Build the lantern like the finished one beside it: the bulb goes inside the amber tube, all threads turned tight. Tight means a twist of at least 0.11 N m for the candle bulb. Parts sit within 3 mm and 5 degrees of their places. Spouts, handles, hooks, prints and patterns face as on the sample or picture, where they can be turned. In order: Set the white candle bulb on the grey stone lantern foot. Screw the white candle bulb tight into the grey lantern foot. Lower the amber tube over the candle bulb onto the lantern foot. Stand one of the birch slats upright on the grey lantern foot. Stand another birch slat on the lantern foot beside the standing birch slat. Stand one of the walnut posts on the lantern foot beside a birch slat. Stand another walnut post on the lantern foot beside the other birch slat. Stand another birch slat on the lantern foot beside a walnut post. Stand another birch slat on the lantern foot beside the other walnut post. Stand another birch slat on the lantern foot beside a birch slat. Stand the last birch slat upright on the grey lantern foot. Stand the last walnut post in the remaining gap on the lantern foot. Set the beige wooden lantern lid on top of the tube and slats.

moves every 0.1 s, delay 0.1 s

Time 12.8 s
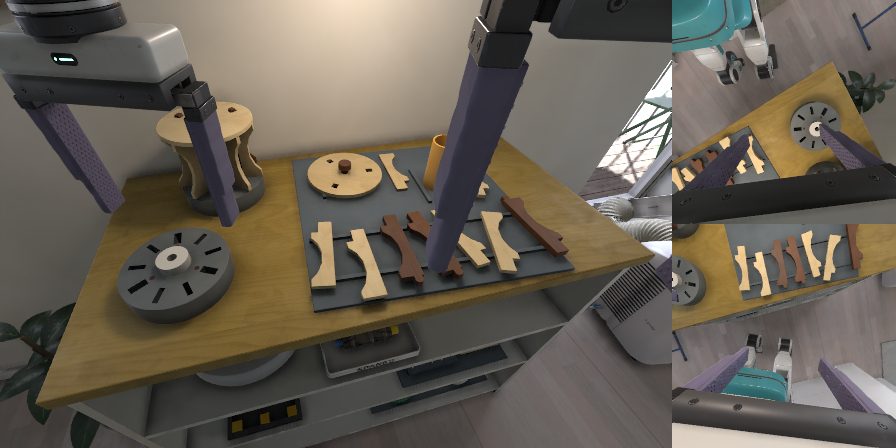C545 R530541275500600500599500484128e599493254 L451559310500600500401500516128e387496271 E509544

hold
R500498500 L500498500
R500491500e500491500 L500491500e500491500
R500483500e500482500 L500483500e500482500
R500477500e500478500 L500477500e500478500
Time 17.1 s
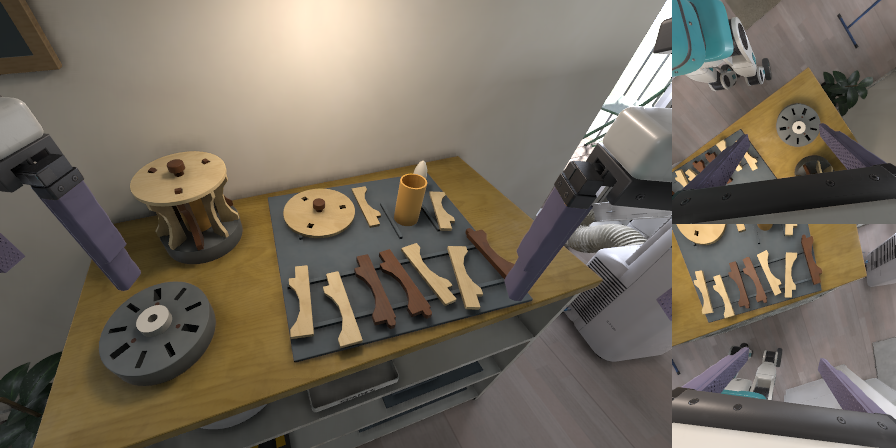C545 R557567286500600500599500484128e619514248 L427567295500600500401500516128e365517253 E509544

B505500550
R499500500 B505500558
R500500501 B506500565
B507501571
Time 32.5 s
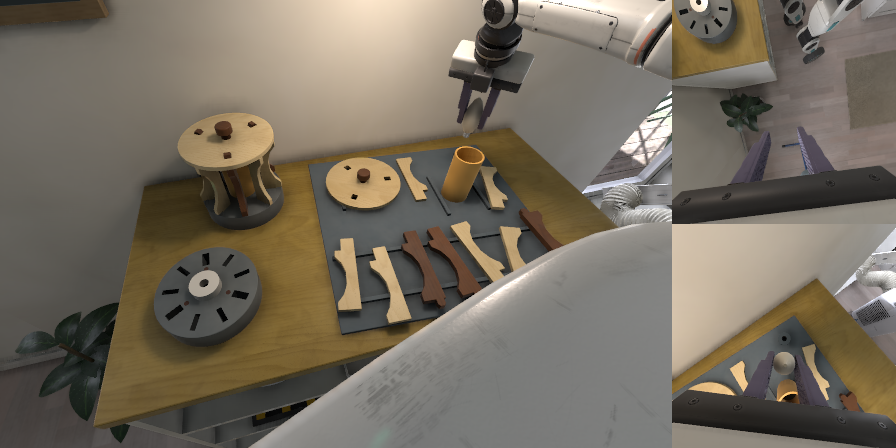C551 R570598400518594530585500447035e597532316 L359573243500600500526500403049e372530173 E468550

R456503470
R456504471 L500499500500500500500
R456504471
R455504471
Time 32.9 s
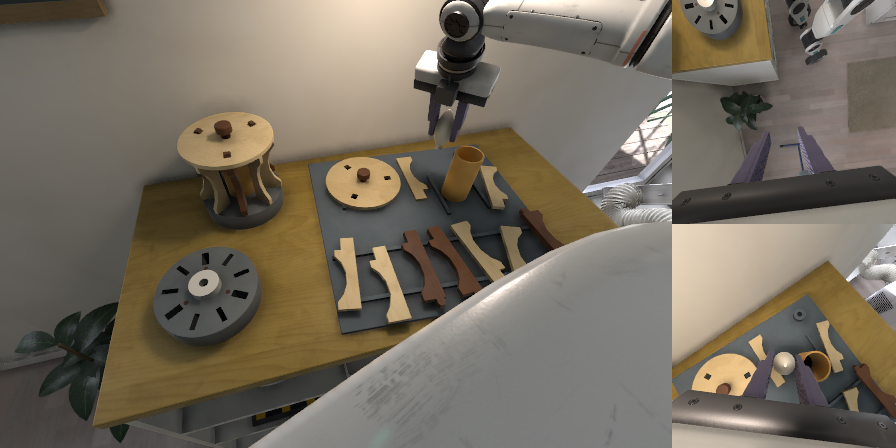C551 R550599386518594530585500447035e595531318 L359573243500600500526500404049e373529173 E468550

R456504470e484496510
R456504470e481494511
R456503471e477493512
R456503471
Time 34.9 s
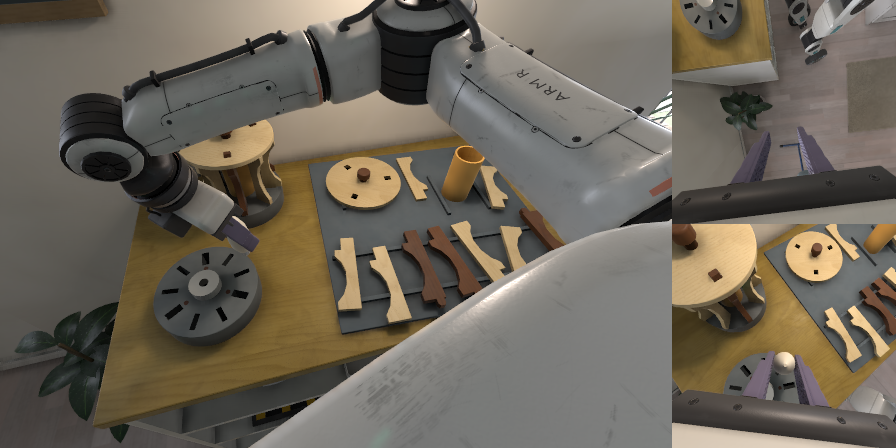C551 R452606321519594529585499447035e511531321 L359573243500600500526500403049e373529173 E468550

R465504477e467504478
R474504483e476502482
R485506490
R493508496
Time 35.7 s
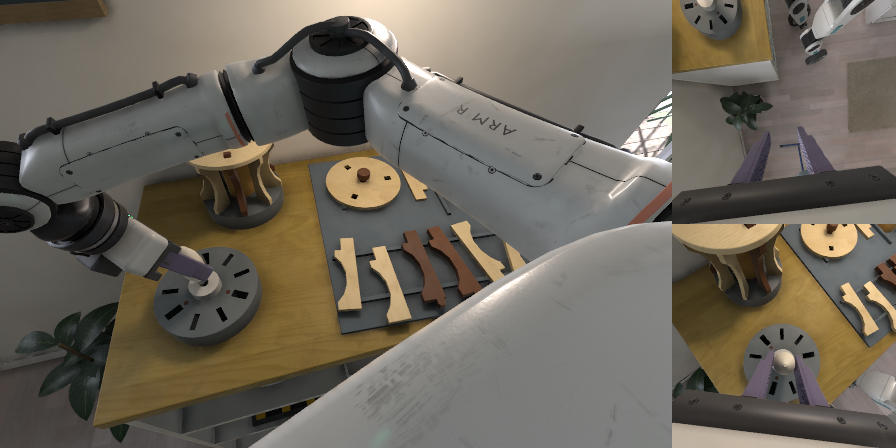C551 R440610313518594529585500447035e499534312 L359573243500600500526500403049e373529173 E468550

hold
hold
R500501500500500501500
R500503500500500502500
R500505500
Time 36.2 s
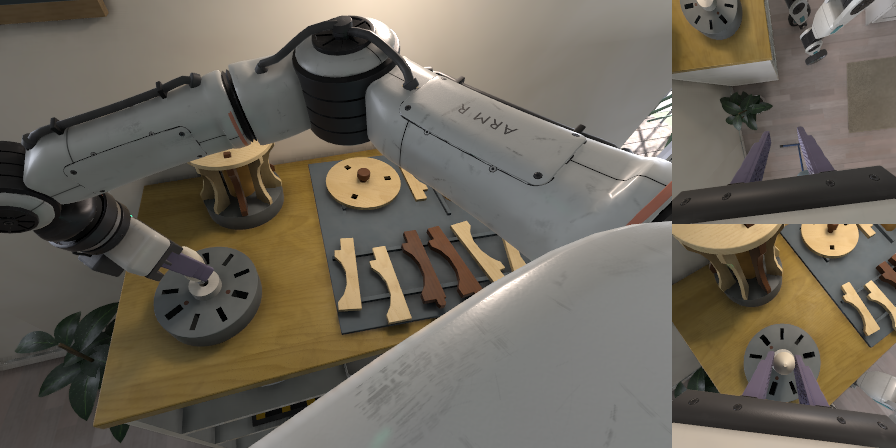C551 R440611313517594529585501447035e500534313 L359573243500600500526500403049e373529173 E468550

R500505500
R500505500
R500505500
R500505500
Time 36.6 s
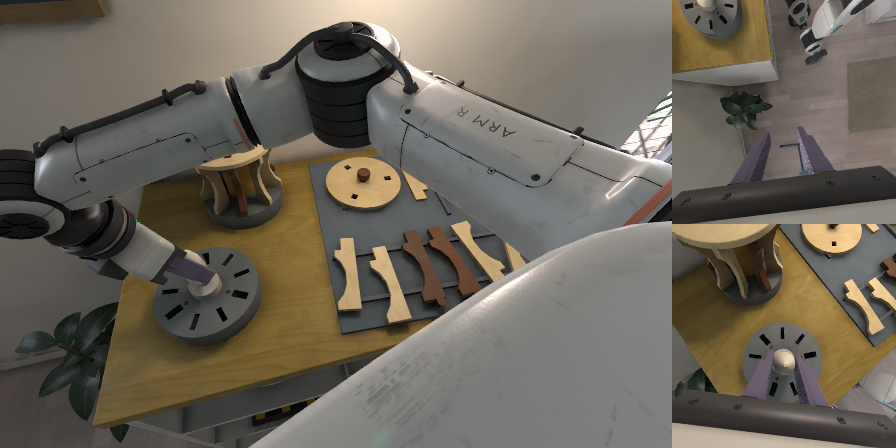C551 R440613313517594529585501447035e500535313 L359573243500600500526500403049e373529173 E468550

R500505499
R500504499
R500502500
hold
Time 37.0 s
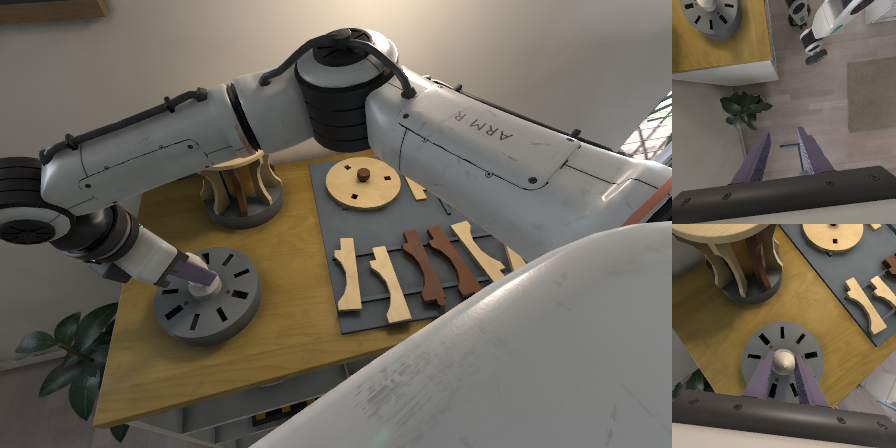C551 R440614313517594529585501447035e500536313 L359573243500600500526500403049e373529173 E468550

hold
R500500500
hold
hold
hold
R500500500500500500516
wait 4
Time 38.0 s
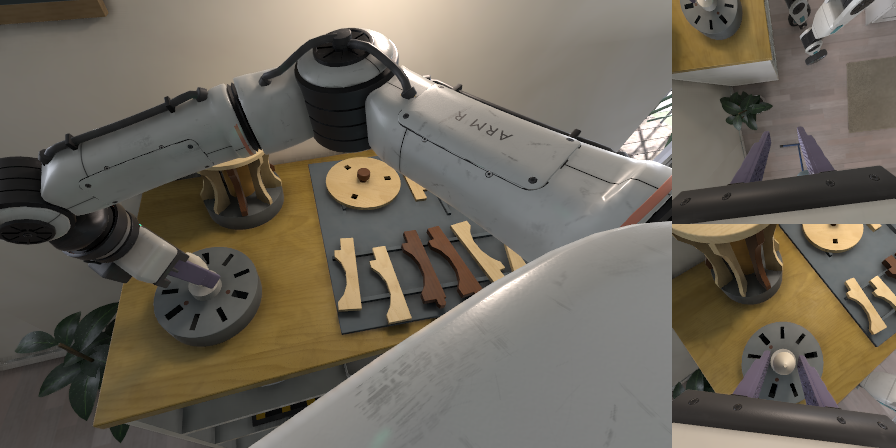C551 R440614313517594529585501447051e500536313 L359573243500600500526500403049e373529173 E468550

hold
R500498500 L502500502
R499494499 L506502505
R499485498 L512504510
R499473497 L521506517
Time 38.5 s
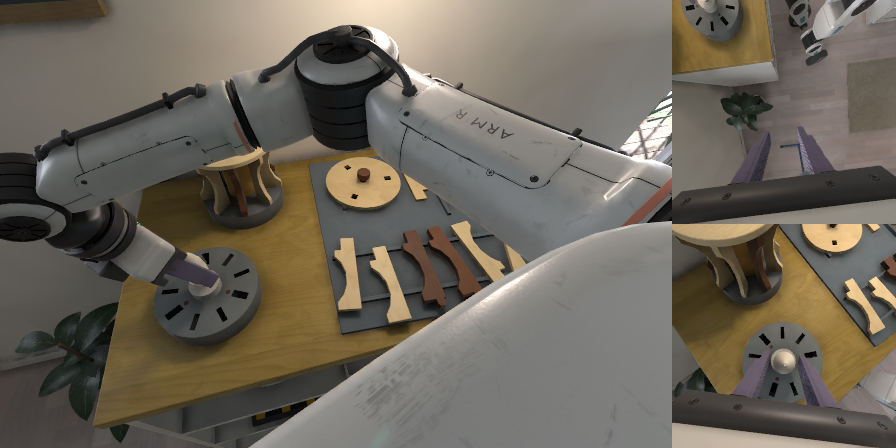C551 R440611312516594529585502447051e500535313 L362574246500600500526500403049e372529175 E468550

R504466498 L529507525
R512467503500498500500 L535509531
R523474509499497500522 L539511533
R534485515499496500500e534486521 L540511534e498496532
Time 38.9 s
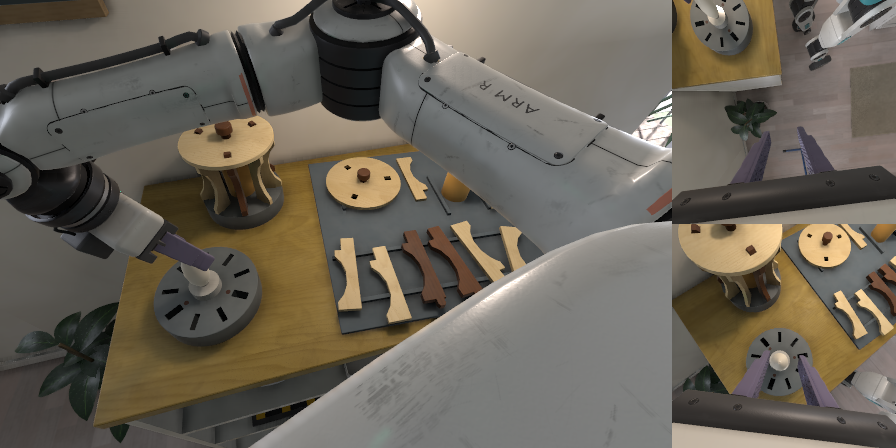C551 R445597314515594529586502449051e506528317 L376578258499600500526500403049e371528186 E468550

R541494520500495500500 L540511534e501493536
R545499523500494499500 L539511533
R547501524499494499500 L539511533
R547501523499494499500 L539511534
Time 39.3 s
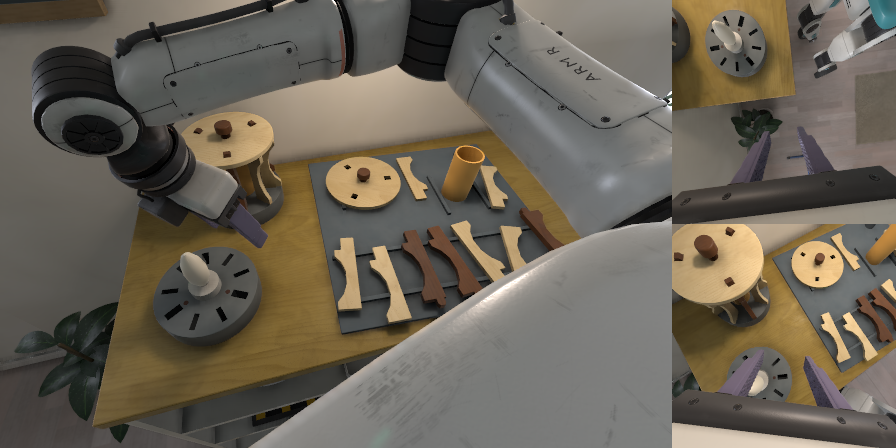C551 R464595323512595530590502457073e527525327 L394583273499600500526500403049e372526202 E468550

R547502523500494499500e553498512 L539510534
R547502523500494499500e554499508 L539510533
R547501524500495499500e555501504 L539511533
R547502523500495499500e554501499 L539511534
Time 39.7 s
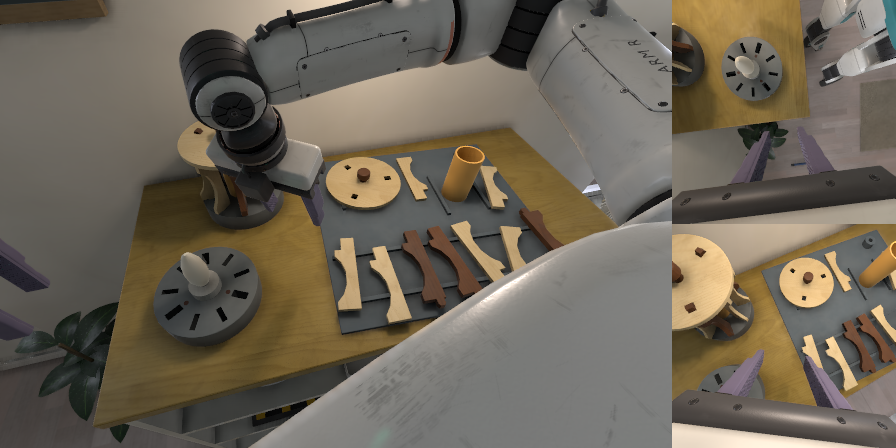C551 R485596334510595531594502466073e551525331 L412588288500600500526500403049e378526222 E468550

R547502523500494499500 L539511534
R547501523500494499500 L539511533e524502539
R547501524500494499500 L538510532e526500536
R547501523500494500500 L536510530
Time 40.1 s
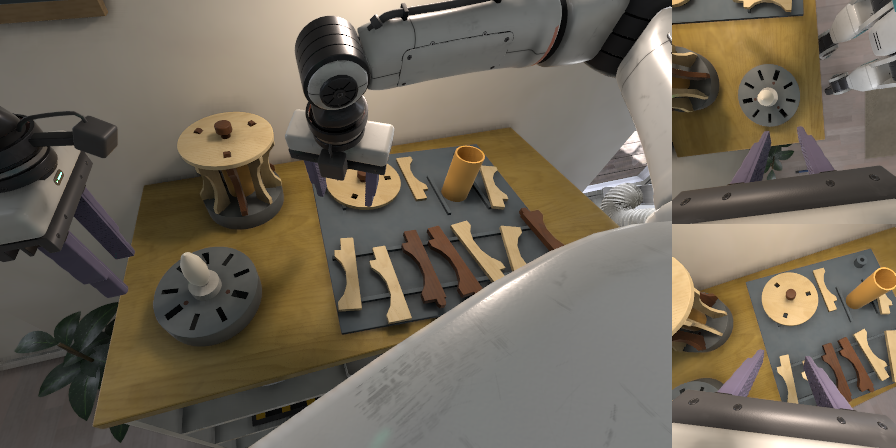C551 R506597344507595532597501475073e576527327 L429593303500600500526500403049e389527240 E468550

R547501523500495500500 L530511526
R547501524500495499500 L521512519
R547501523500494499500 L513516512
R547501523501494499500 L506523505
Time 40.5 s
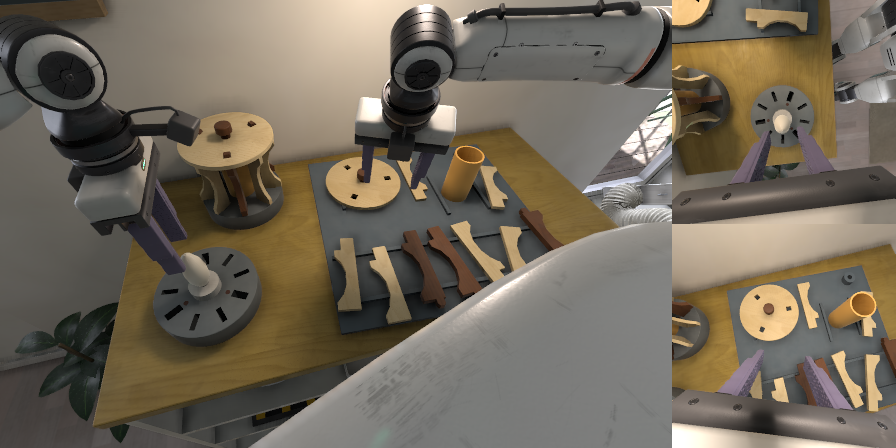C551 R527598354504595532599501484073e598532315 L439599312500600500526500404049e398530249 E468550

R547501524501494499500 L501528501
R546501524501494499500 L500531500500500499500
R546502523501494499500 L499528500
R547502523500494499500 L500520500e500508500
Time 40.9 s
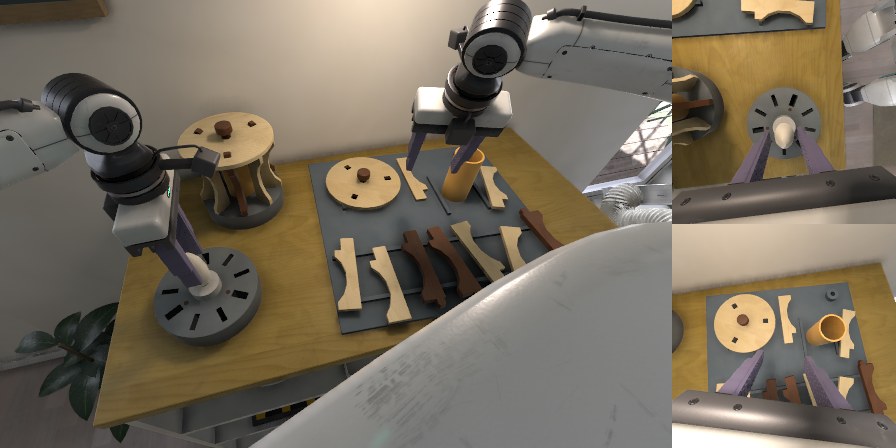C551 R548598364502594533600501493073e611536302 L440611312500600499526499403049e398538250 E468550

R545501522500494500500 L500512500e500501500
R540500520501495500500 L500505500
R533500517501496499500
R522500511501497499500
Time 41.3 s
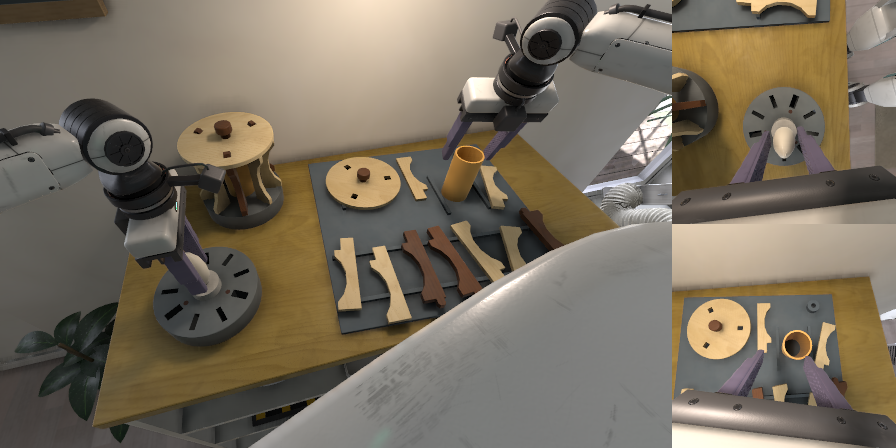C551 R566598373499594534600501501073e616538295 L439614312500600500526500403049e398538250 E468550

R512501506
R505500503
R501500501
hold
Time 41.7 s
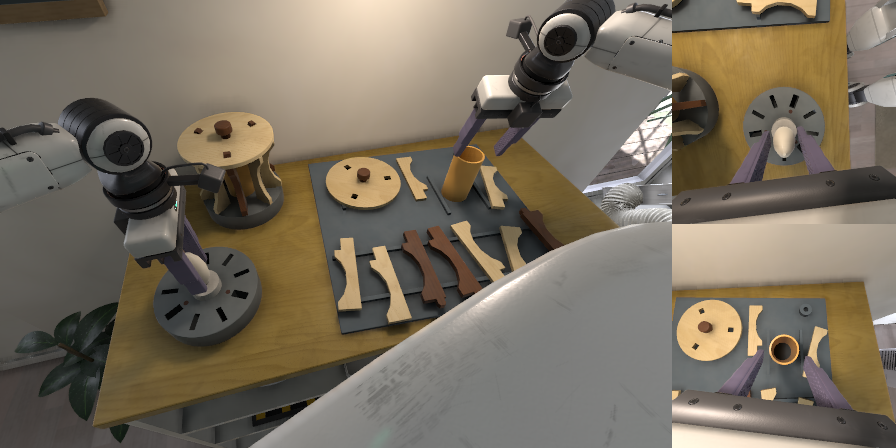C551 R569599375499594534600500502073e617538293 L439614312500600500526500403049e398538250 E468550

hold
hold
hold
L499500500500500500497
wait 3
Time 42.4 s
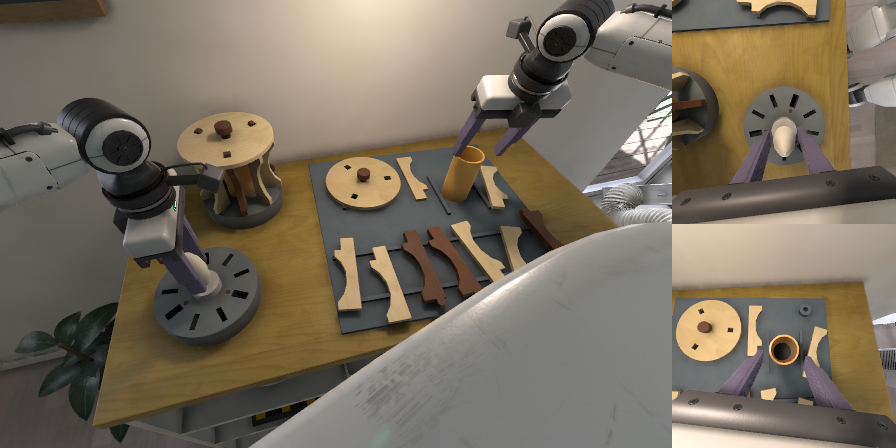C551 R569599375499594534600500502073e617538294 L439614312500600500526500403049e398538250 E468550

L500500500500500500497
hold
L500500500500500500497
hold
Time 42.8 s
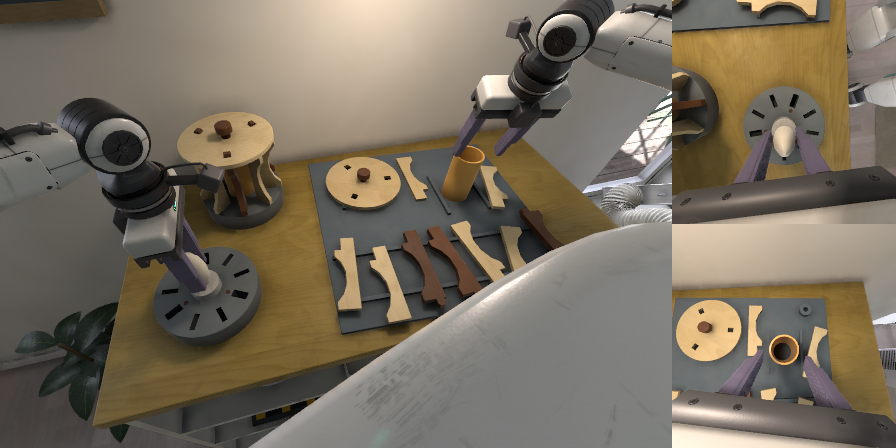C551 R569599375499594534600500502073e617538294 L439614312500600500526500403040e398538250 E468550

L500500500500500500497
hold
L500500500500500500497
hold
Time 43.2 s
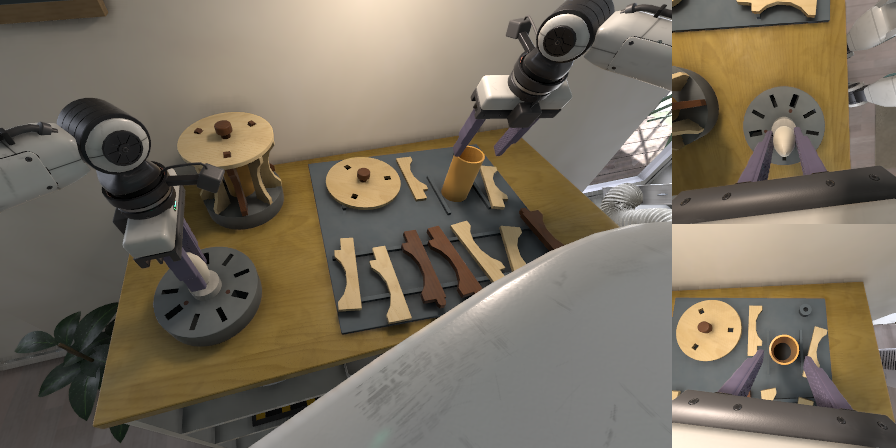C551 R569599375499594534600500502073e617538294 L439614312500600500526500403036e398538250 E468550

L500500500500503500500
L500500500500514500500
L500500500500527500500
L500500500500540500500
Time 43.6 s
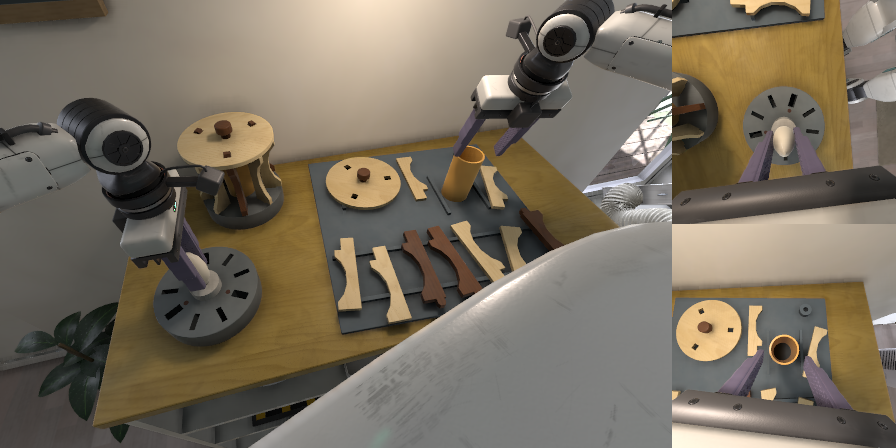C551 R569599375499594534600500502073e617538294 L439614312500600500511500401036e398538250 E468550

L500500500500549500500
L500501500500553500500e501499501
L500501500501554500500
L500501500501554500500
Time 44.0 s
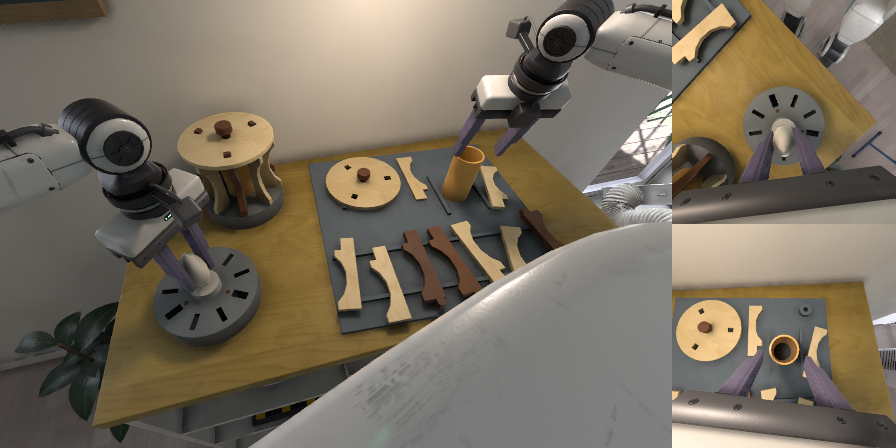C551 R569599375499594534600500502073e617538294 L439615312500600500441500419036e398539249 E468550

L500500500500554500500
L500500500500554500500e501497502
L500500500500553500500
L500500501500553500500
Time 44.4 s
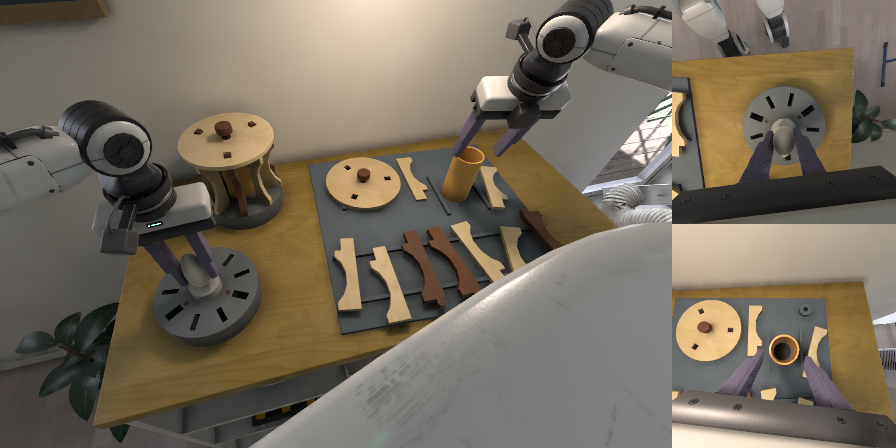C551 R569598375499594534600500502073e617538294 L439614312500600500401500488036e398538250 E468550

L500500501500554500500
L501500501500554500500e500500499
Re500498499 L501500500500554500500
L501500500500554500500e501498501
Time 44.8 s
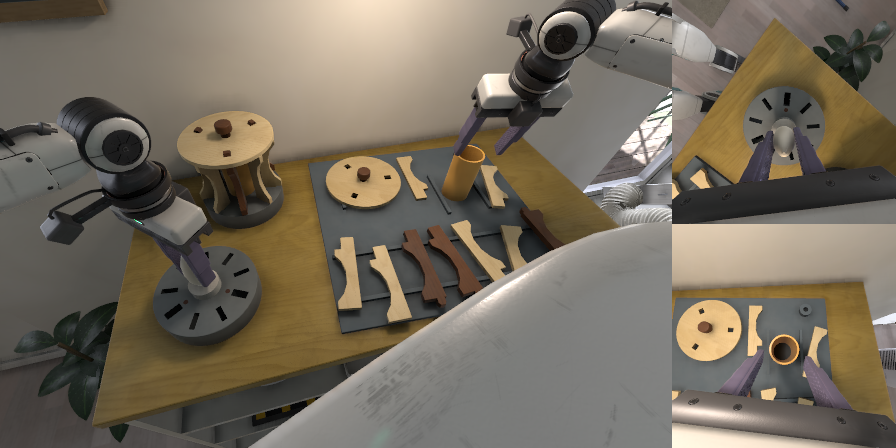C551 R569599375499594534600500502073e617538294 L439615312500600500424500565036e398540250 E468550

L501500500500554499500
L501500500500554499500
L501500500500553500500e501499501
L501500500500553500500
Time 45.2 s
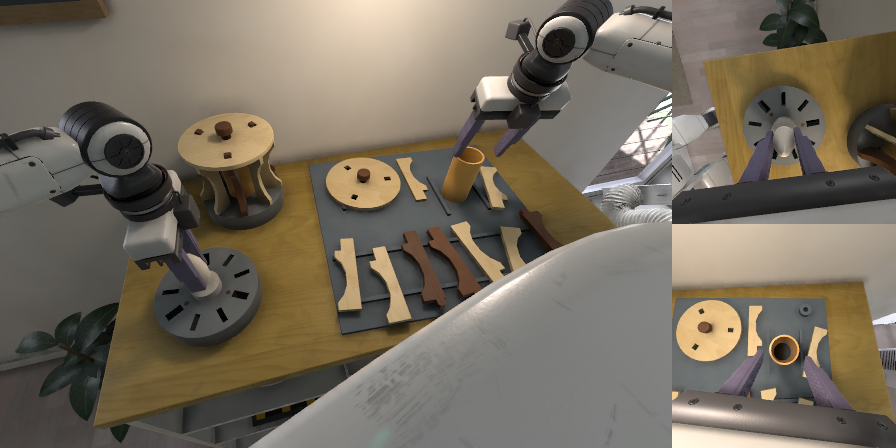C551 R569599375499594534600500502073e617538294 L439615312500600500495500600036e398539250 E468550

L501500500500554499500
L501500500500554499500e499500499
L501500500501554500500
L501501500501554500500
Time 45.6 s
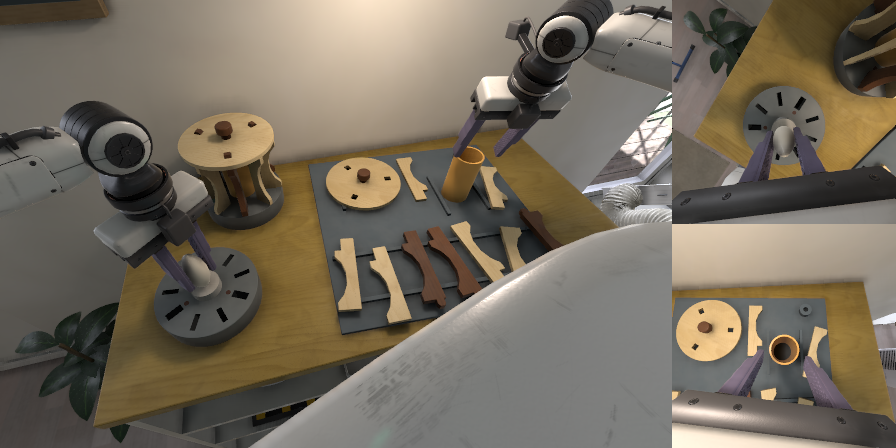C551 R569599375499594534600500502073e617538294 L439615312500600500570500572036e398539250 E468550

L501501500500554499500e500500500
L501501500500553499500
L501500500500552500500
L500500500500545500500
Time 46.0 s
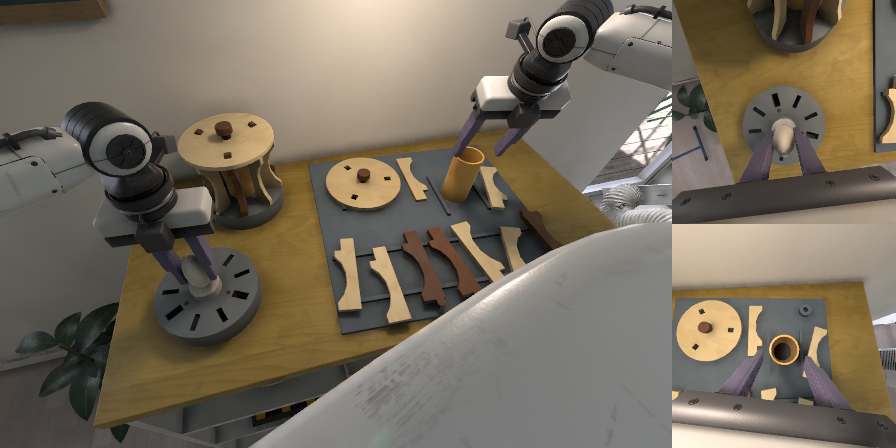C551 R569599375499594534600500502073e617538294 L439615312500600500600500498036e398540250 E468550

L500500500500534499509e498498498
L500500500500519499500
hold
hold
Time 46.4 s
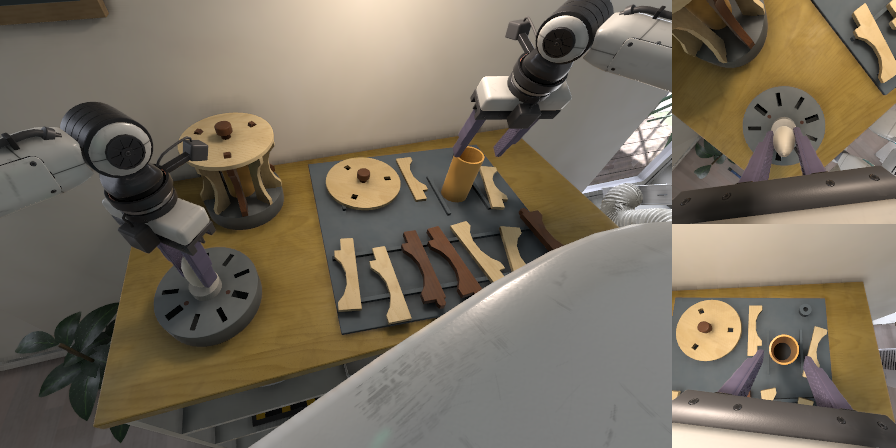C551 R569599375499594534600500502073e617538294 L439615312500600500590500457036e398539250 E468550

hold
L500500500500500500500
L500500500500498500500
L500500500500487500500
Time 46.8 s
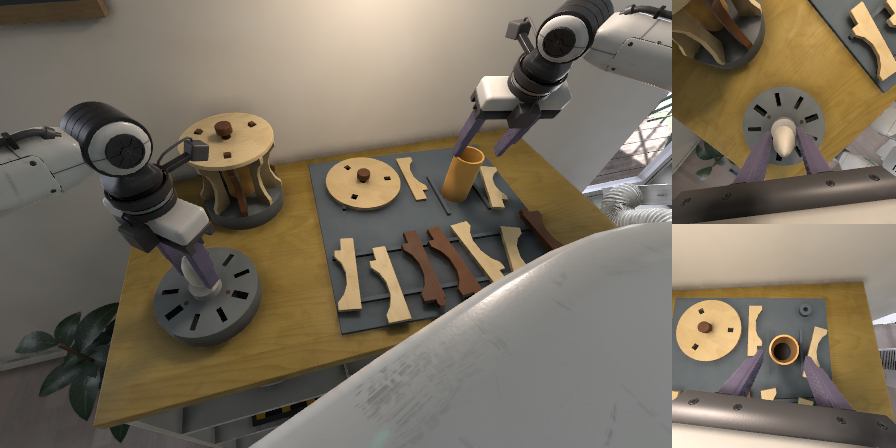C551 R569599375499594534600500502073e617538294 L439615312500600500591500458045e398539250 E468550

L500500500500473500500
L500500500500461500500
L500501500500453500500e499499499
L500501500500449500500
